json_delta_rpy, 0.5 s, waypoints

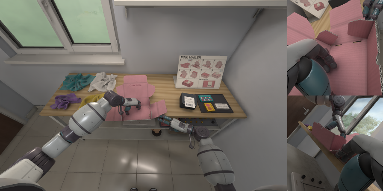R 507 -162 733, 42 53 -74, 30 69 66, 119, tips 21 -14 152, 30 130 153, 6 129 154. L 596 94 783, 1 0 -100, -59 80 0, 73, tips 20 -11 153, 30 -105 155, 6 -105 154. Base. Head 1 50. Camera 138 0 1515, 65 1 -76, 2 -100 0

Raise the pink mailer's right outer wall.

{"right": {"position": {"x": 15.3, "y": 33.8, "z": 72.5}, "rotation": {"roll": 0.3, "pitch": 0.0, "yaw": 0.0}, "thumb": {"thumb_x": -0.1, "thumb_y": 0.0, "thumb_z": 0.3}, "middle": {"middle_x": -1.1, "middle_y": 1.8, "middle_z": 0.0}}, "left": {"position": {"x": -3.2, "y": 4.7, "z": -19.9}, "rotation": {"roll": 1.6, "pitch": 1.7, "yaw": -0.2}, "grip": 0.49, "thumb": {"thumb_x": -1.0, "thumb_y": -4.0, "thumb_z": 0.0}, "index": {"index_x": -0.9, "index_y": 0.2, "index_z": 0.1}, "middle": {"middle_x": 1.0, "middle_y": 5.5, "middle_z": 1.0}}}
